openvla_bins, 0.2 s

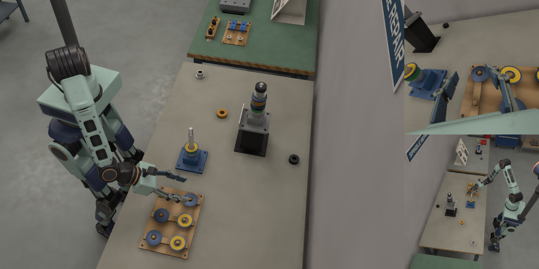R -72 193 1301, 81 30 51, 11 77 -63, 72. Base. Camera 2061, 0 -64 -77

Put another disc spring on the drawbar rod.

131 138 126 126 132 132 134 128 128 128
